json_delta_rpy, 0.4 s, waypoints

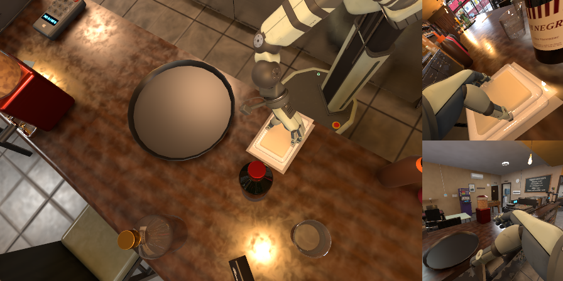R 416 -37 313, 41 74 -53, 91 -30 29, 81, tips 13 -10 103, 18 89 104, 3 90 105, -11 90 102. L 427 442 43, 18 17 -97, 70 -71 0, 71, tips 13 3 105, 18 -81 106, 3 -81 105, -10 -81 103. Camera 563 659 767, 9 -32 -94, -98 16 -14

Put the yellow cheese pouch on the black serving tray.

{"right": {"position": {"x": -1.4, "y": -1.0, "z": 0.4}, "rotation": {"roll": 0.0, "pitch": -0.1, "yaw": 0.0}}, "left": {"position": {"x": -6.3, "y": -3.5, "z": 33.9}, "rotation": {"roll": 0.1, "pitch": 0.0, "yaw": 0.1}, "grip": 0.68, "thumb": {"thumb_x": 1.2, "thumb_y": -44.3, "thumb_z": -3.5}, "index": {"index_x": -0.2, "index_y": 24.7, "index_z": 0.0}, "middle": {"middle_x": 0.1, "middle_y": 15.4, "middle_z": -1.2}, "ring": {"ring_x": 0.4, "ring_y": 5.1, "ring_z": 0.4}}}
